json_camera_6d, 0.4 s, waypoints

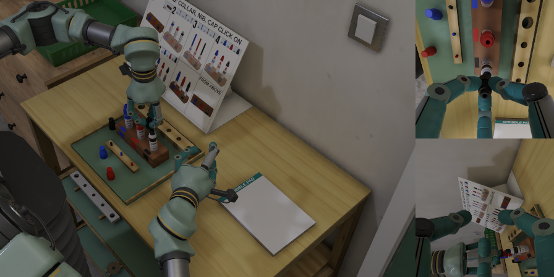R -4 36 1156, 27 -58 77, -53 58 62, 39, tips 0 -28 146, 24 14 147, -24 14 147. L -153 -47 1306, -1 69 72, 32 -68 66, 11, tips 0 14 146, 12 -7 146, -12 -7 147. Base. Camera 1065, 1 -69 -72
{"right": {"position": [-0.004, 0.036, 1.156], "rotation": [0.806, 0.573, 0.145, -0.526, 0.583, 0.619], "gripper": 0.039, "thumb": [0.000, -0.028, 0.146], "index": [0.024, 0.014, 0.147], "middle": [-0.024, 0.014, 0.147]}, "left": {"position": [-0.153, -0.047, 1.306], "rotation": [-0.947, -0.241, 0.212, 0.320, -0.683, 0.657], "gripper": 0.011, "thumb": [0.000, 0.014, 0.146], "index": [0.012, -0.007, 0.146], "middle": [-0.012, -0.007, 0.147]}, "base": [0.000, 0.000, 0.000]}

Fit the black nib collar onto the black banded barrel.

{"right": {"position": [-0.005, 0.035, 1.157], "rotation": [0.807, 0.573, 0.145, -0.526, 0.584, 0.618], "gripper": 0.039, "thumb": [0.000, -0.028, 0.146], "index": [0.024, 0.014, 0.147], "middle": [-0.024, 0.014, 0.147]}, "left": {"position": [-0.149, -0.044, 1.308], "rotation": [-0.947, -0.237, 0.216, 0.321, -0.685, 0.654], "gripper": 0.000, "thumb": [0.000, 0.004, 0.141], "index": [-0.001, 0.001, 0.139], "middle": [0.002, 0.001, 0.139]}, "base": [0.000, 0.000, 0.000]}
